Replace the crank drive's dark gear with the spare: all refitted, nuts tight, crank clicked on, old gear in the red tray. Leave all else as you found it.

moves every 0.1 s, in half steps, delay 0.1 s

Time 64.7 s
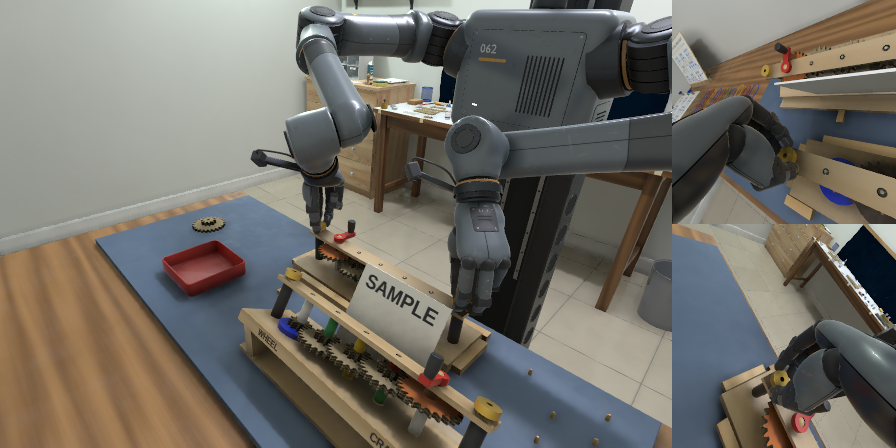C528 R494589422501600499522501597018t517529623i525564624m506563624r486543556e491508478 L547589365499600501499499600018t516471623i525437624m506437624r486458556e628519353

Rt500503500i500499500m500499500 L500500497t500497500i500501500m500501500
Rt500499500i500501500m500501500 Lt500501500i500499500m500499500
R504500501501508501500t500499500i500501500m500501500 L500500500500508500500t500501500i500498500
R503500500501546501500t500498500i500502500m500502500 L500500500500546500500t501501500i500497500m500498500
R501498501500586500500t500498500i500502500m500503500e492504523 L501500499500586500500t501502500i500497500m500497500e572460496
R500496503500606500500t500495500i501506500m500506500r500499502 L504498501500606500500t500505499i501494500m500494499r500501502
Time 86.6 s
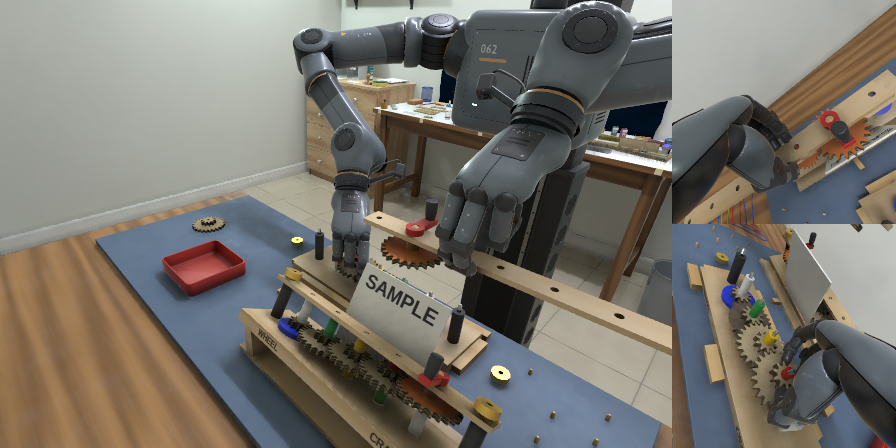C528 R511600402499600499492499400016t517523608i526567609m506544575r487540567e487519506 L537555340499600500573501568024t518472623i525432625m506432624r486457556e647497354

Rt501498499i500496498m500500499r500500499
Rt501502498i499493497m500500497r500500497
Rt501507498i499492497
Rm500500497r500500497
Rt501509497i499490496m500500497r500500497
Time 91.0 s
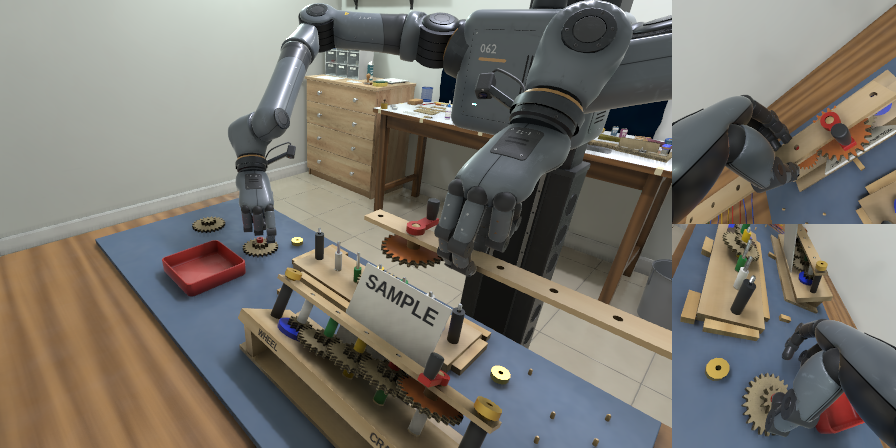C528 R468600430499600499520499402028t517516608i527577609m506543571r487540562e489503521 L537555341499600500573501568024t517473623i525432624m506432624r486457556e647497354

R579458443500510500500r500500504
R579460440500510500500
R583466442500510500500m500500501
R586474442499510499500
R586486442499510499500
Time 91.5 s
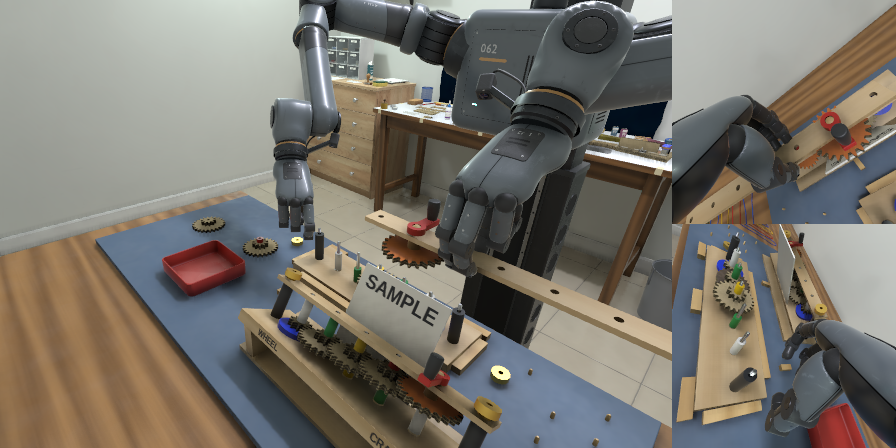C528 R490591414499600499511500401028t517516608i527577609m506544574r487540566e488495514 L538555340499600500573501568024t517473623i525432624m506432624r486457556e647497354

R585494440499510499500
R585498438499512499500
R585500438500512500500
R585500438499510501500
R580506442497510500500e501542434
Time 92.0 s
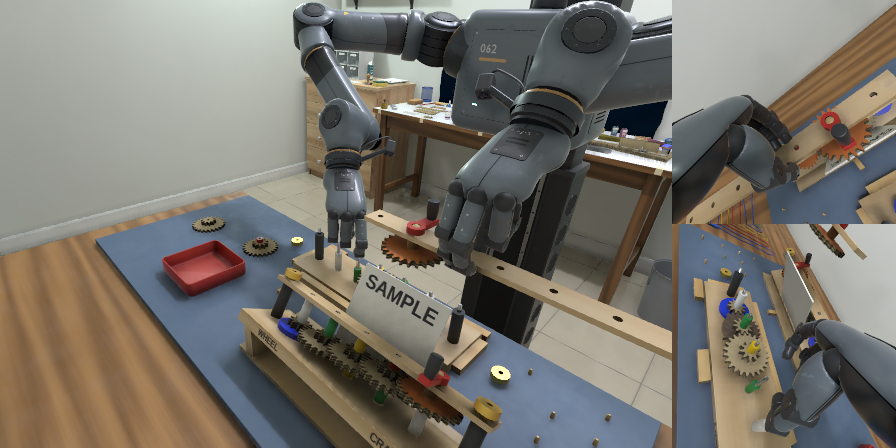C528 R513590397499600500501500400028t517516608i527577609m506544575r487540566e486509501 L537555340499600500573501568024t517473623i525432624m506432624r486457556e647497354

R554526463
R523544486500502500500
R506536497
R500518500
R499506501
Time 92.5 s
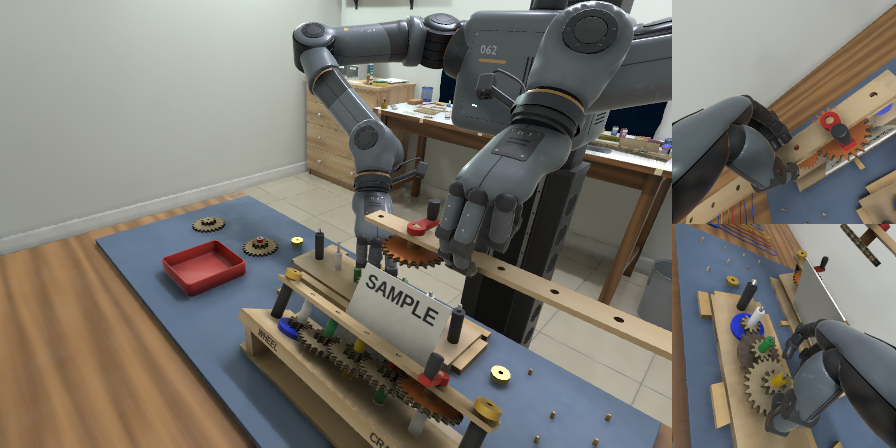C528 R520597392499600499498499400028t517516608i527577609m506544575r487540566e487516494 L537555340499600500573501568024t517473623i525432624m506432624r486457556e647497354

hold
R500500500
hold
R500502500500502500500
R500510503500506500500
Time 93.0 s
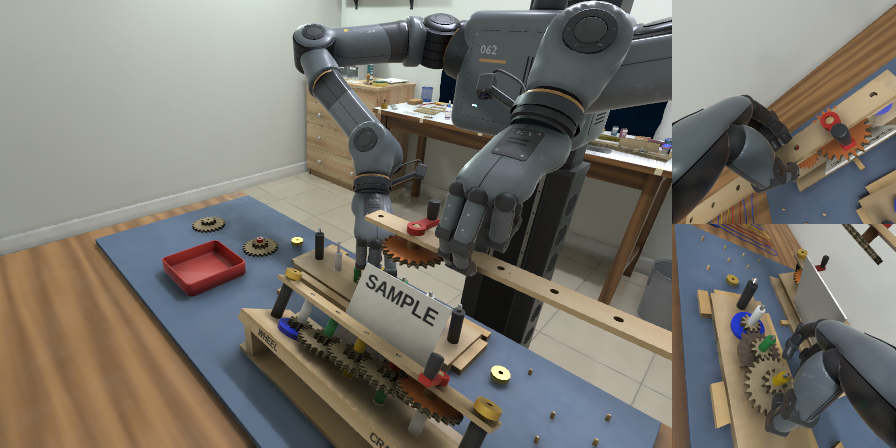C528 R520598392499600499497499400028t517516608i527577609m506544575r487540566e487517494 L537555340499600500573501568024t517473623i525432624m506432624r486457556e647497354

R499520504499510499500
R499522501
R500522500500504500500
R500514500
R500506500
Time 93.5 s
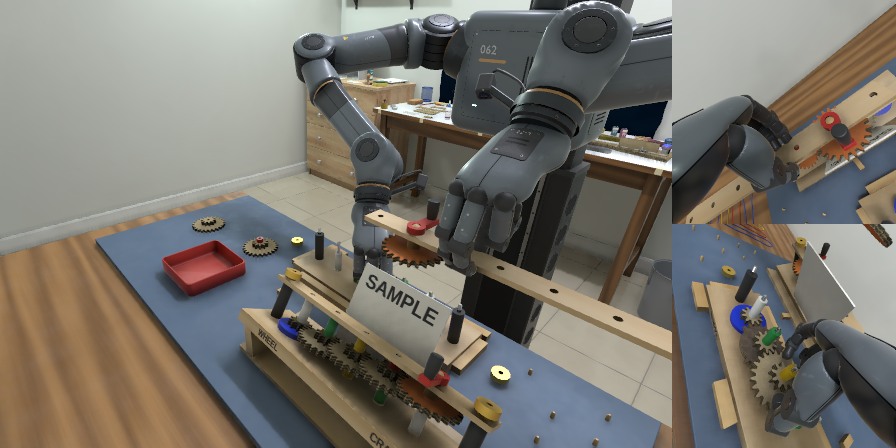C528 R520603392499600499492499400028t517516608i527577609m506544575r487540566e488522494 L537555340499600500573501568024t517473623i525432624m506432624r486457556e647497354

hold
Rt500501500
hold
Lt503476492m500510497
hold
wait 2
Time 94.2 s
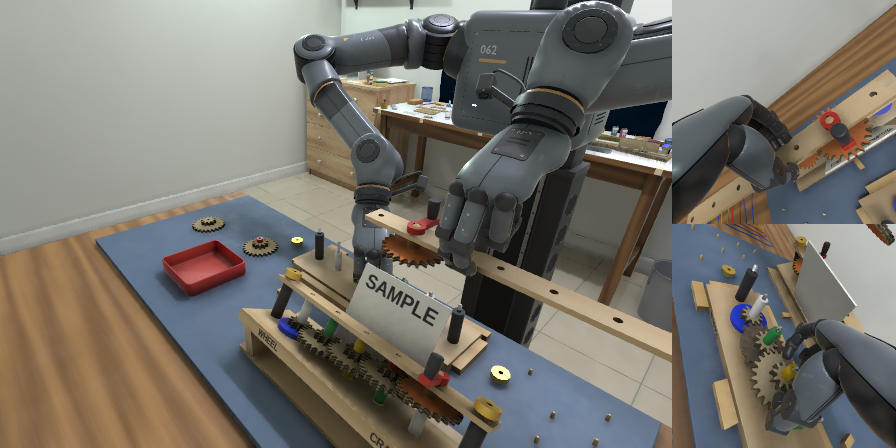C528 R520603392499600499492499400027t517517607i527577609m506544575r487540566e488522494 L537555340499600500573501568024t517473623i525432624m506432625r486457556e647497354

Rt500504500i500496500
Rt500509500i499490500
Rt500512500i499488500
Ri499493500
Rt500496500i499495500
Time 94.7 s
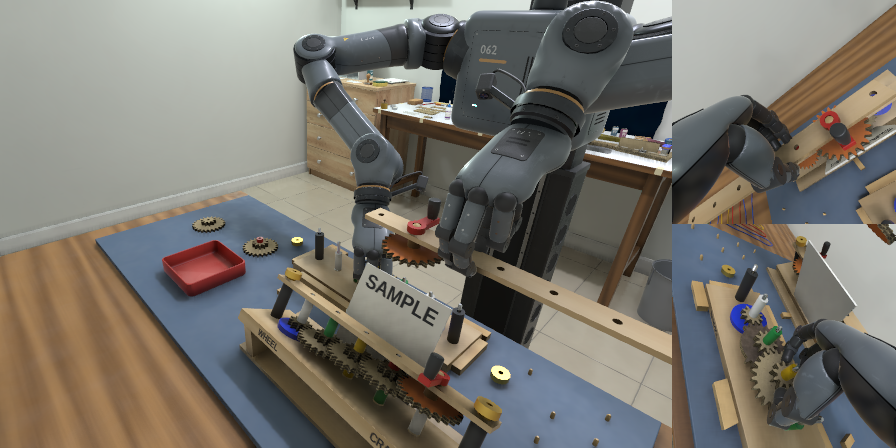C528 R520603392499600499492499400016t517523608i526567609m506544575r487540566e488522494 L537555340499600500573501568024t517473623i525432624m506432625r486457556e647497354

R500504500t501498499i500497498
Rt501501498i500494497m500500497r500500497
Rt501507498i499493497
Rm500500497r500500497
Rt501509498i499490497m500500497r500500497
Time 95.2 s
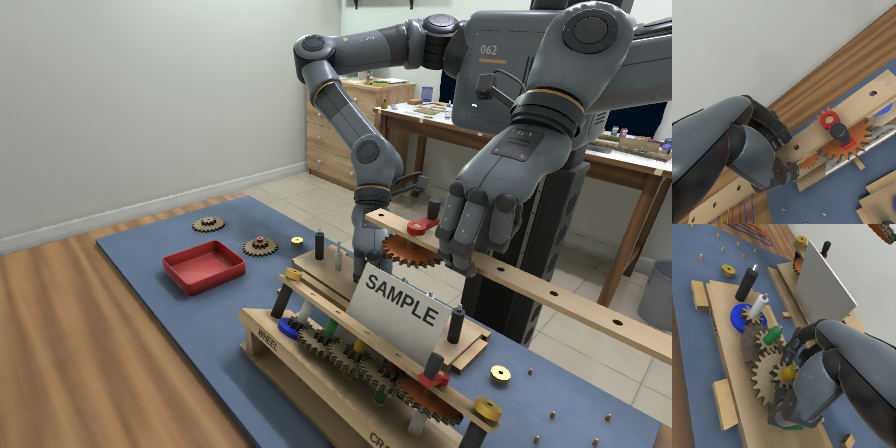C528 R520603392499600499492499400016t517523607i526566609m506544572r487540564e488522494 L537555340499600500573501568024t517473623i525432624m506432625r486457556e647497354

Rt501508498m500500497r500500497
R500500500m500500497r500500497
R500488500
R500476500m500500497r500501497
R500466500t502505498i500492497m500500497
